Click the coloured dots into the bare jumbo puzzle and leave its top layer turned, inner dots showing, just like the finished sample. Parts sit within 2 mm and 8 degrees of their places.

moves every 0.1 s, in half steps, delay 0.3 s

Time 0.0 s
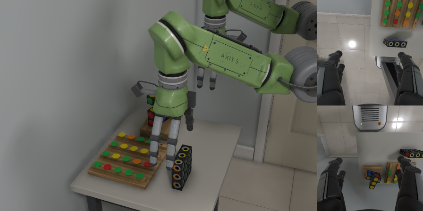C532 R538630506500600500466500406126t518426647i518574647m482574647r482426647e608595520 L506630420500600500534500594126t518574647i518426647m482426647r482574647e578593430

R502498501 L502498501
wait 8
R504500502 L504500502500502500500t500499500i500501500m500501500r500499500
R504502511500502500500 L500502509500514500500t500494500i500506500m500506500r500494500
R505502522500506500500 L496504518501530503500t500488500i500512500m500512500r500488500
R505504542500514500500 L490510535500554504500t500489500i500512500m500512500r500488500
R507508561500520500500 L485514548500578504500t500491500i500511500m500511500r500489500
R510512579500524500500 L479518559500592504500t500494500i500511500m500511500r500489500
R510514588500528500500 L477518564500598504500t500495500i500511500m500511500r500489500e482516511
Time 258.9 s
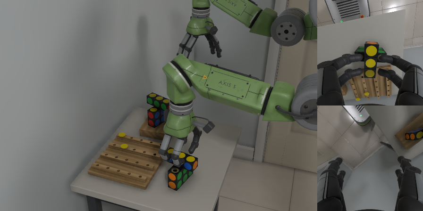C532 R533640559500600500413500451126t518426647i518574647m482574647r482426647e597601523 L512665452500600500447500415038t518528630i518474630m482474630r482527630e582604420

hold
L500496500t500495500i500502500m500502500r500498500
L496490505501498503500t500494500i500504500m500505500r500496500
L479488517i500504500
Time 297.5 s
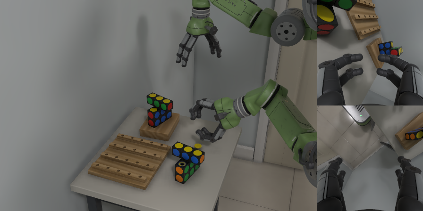C532 R533640559500600500413500451126t518426647i518574647m482574647r482426647e597601524 L525667493424558529460423550030t518523631i518477631m482477631r482523631e587628398

L496492500535440448500
L494494499532436451500
L493496497529434452500
L491494496524430454500
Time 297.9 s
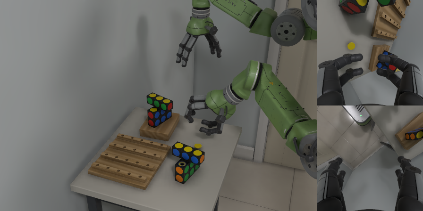C532 R533640559500600500413500451126t518426647i518574647m482574647r482426647e597601524 L525665493440577523422438503030t518523631i518477631m482477631r482523631e588627406

L492498494519428454500
L493512492516426457500
L493528490512426459500
L495548491508428464500
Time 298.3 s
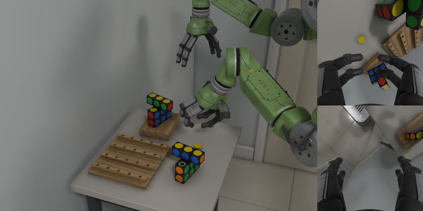C532 R533640559500600500413500451126t518426647i518574647m482574647r482426647e597601524 L523665492459590515417471452030t518523631i518477631m482477631r482523631e585626415

L498562490503436469500
L499562493501456478500
L500550496501476489500
L502534496500490496500
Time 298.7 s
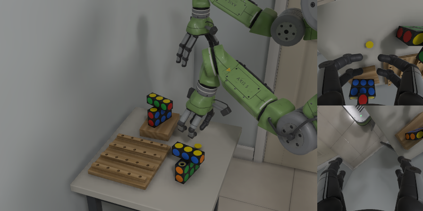C532 R533640559500600500413500451126t518426647i518574647m482574647r482426647e597601523 L523673491480598508448496415030t518523631i518477631m482477631r482523631e580624424

L502520496
hold
L501502498
hold
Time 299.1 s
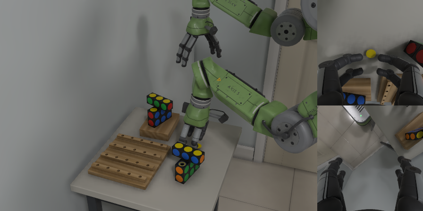C532 R533640559500600500413500451126t518426647i518574647m482574647r482426647e597601523 L522682490487599505463500407030t518523631i518477631m482477631r482523631e578625426

hold
L500504500t500496500i500503500m500503500r500497500
L499508502t500493500i500505500m500505500r500495500
L500506500t500494500i500505500m500505500r500495500
Li500505500m500505500r500495500
Lt500498500i500505500m500505500r500495500
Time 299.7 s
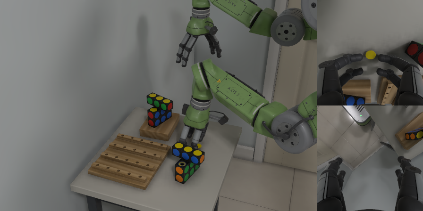C532 R533640559500600500413500451126t518426647i518574647m482574647r482426647e597601523 L522684490487599505462500407029t518522631i518477631m482477631r482523631e578625426

Lt500503500i500501500m500503500r500498500
Lt500501498i500503498m500503498r500498498
Lt500499498i500505497m500503498r500497498
Lt500496498i500507497m500505497r500495497
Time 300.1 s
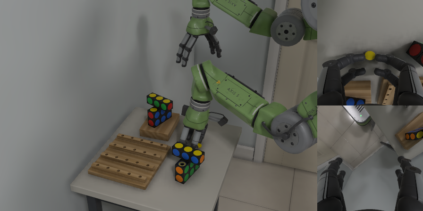C532 R533640559500600500413500451126t518426647i518574647m482574647r482426647e597601523 L522685490487599505462500407018t518517631i518482631m482483631r482517631e578625426

hold
Lt500495498m500504499r500496499
L501496498i500506498
L501484498r500498500
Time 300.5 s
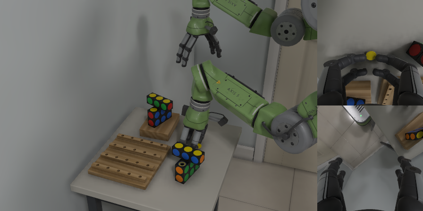C532 R533640559500600500413500451126t518426647i518574647m482574647r482426647e597601523 L522685490487599505462500407017t518518630i518485630m482487629r482513629e578625426

L501466498t500495498
L497440492500492500500
L494418480501482498500
L483404455502458496500e496482498
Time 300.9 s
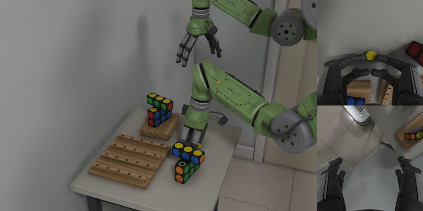C532 R533640559500600500413500451126t518426647i518574647m482574647r482426647e597601523 L522683490487599505462500407017t518518631i518485630m482491628r482509628e578625426

L474402428501436494500e495476496
L465404409501418494500
L463416399499408493500
L467458395499404493500
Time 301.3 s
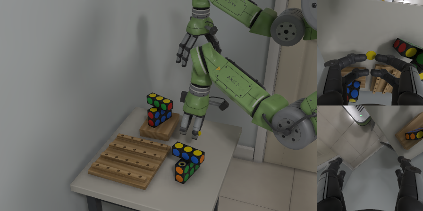C532 R533640559500600500413500451126t518426647i518574647m482574647r482426647e597601523 L521668486487599504476501403016t518517631i518485630m482491628r482509628e578622426

L471496396497404497500
L476536405496410498500
L480558420496424498500
L488560446497448501500
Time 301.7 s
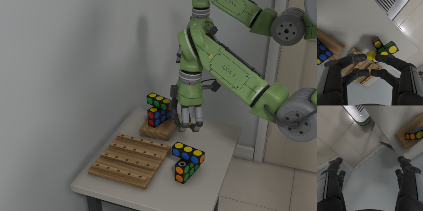C532 R533640559500600500413500451126t518426647i518574647m482574647r482426647e597600523 L514652466491600499538502407016t518517631i518485630m482491628r482509628e578614423

L494550471497470501500
L500534487
L500520496
hold
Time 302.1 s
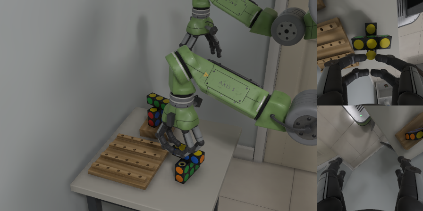C532 R533640559500600500413500451126t518426647i518574647m482574647r482426647e597600523 L510662449495600494580500440016t518517631i518485630m482491628r482509628e581615421

hold
hold
L503502499493500497500
L503506499487500494500
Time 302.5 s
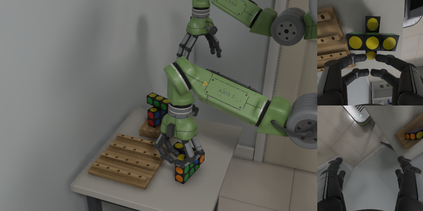C532 R533640559500600500413500451126t518426647i518574647m482574647r482426647e597600523 L509667448496600493583500444016t518517631i518485630m482491628r482509628e581617420

L502512501488500492500t500494496i500506498
L502518501494500495500
L503516499
L503510499
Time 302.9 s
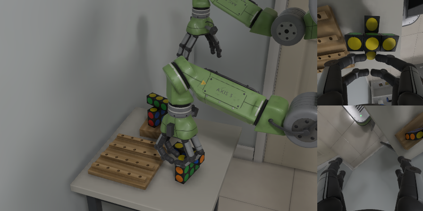C532 R533640559500600500413500451126t518426647i518574647m482574647r482426647e597600523 L510667448498599488583495444016t518517631i518485630m482491628r482509628e580616421

hold
hold
L501500498t500496498
hold
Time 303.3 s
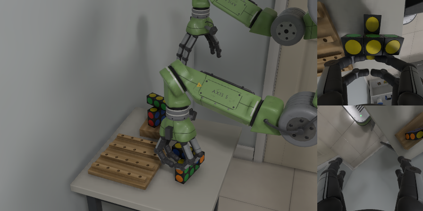C532 R533640559500600500413500451126t518426647i518574647m482574647r482426647e597600523 L510671448500599485582492444016t518516630i518484631m482491628r482509628e578617422

Lt500497499i500506497
Lt500499499i500502499
L503500499t500501500i500499500m500499500r500501500
Li500498500m500498500r500502500
Lt500502500i500497500m500497500r500503500
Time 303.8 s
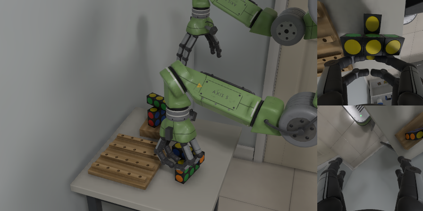C532 R533640559500600500413500451126t518426647i518574647m482574647r482426647e597600523 L510671448500599485582492444016t518517630i518484631m482491628r482509628e578617422

Lt500503500i500496500m500497500r500503500
L500500500t500506500i500493500m500492501r500508501
Li500492500m500490502r500510502
L501500498502500501500i500494500m500491502r500509502
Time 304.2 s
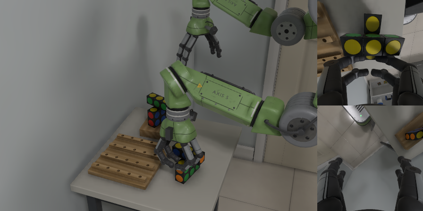C532 R533640559500600500413500451126t518426647i518574647m482574647r482426647e597600523 L510671448500599485582492444019t518518630i518483631m482489628r482510628e578617422

L501496498506500505500t500501501i500499500r500506502
L502492496512500508500m500497501
L502490496510502507500r500502501
L503494499506502505500
